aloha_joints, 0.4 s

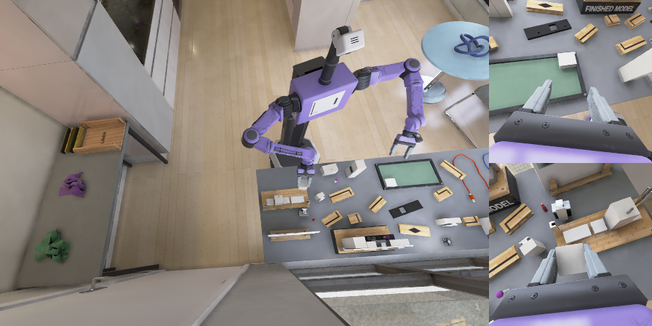R joints 105 67 62 132 20 92 70, 485 -279 125, 53 -25 -81, -42 -91 0, 49. L joints 116 88 52 116 82 44 -23, 527 325 140, 55 -38 -74, -58 -82 0, 69. Torso joints 795. Base. Camera 741 -630 1347, -39 5 -92, 33 94 -9
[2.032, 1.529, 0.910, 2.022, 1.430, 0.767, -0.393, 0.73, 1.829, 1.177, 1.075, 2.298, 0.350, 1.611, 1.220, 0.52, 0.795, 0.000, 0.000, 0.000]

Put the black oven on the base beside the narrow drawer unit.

[2.032, 1.529, 0.910, 2.022, 1.429, 0.767, -0.393, 0.73, 1.849, 1.392, 1.062, 2.287, 0.524, 1.243, 0.834, 0.42, 0.795, 0.000, 0.000, 0.000]
